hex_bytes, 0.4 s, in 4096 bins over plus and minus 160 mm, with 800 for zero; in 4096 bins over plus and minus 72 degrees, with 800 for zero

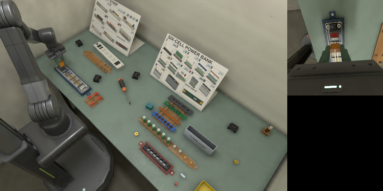R -530 1025 921, 0 100 0, 70 0 72, 29. Base. Camera 1944, 1 84 54, 100 -1 0

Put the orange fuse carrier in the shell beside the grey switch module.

80C7F8874800800800D3D800800800
